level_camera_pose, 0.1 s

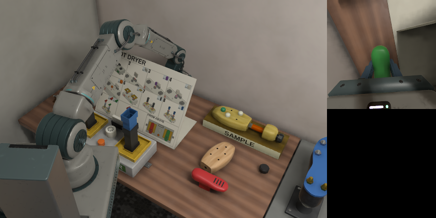R 53 1016 1186, 0 100 -1, -68 -1 -73, 43. Base. Camera 1059, 0 68 73, 100 -1 0
R513754546500600499432499427043 B500500500

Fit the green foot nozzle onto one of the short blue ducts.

R513751546500600499433499426038
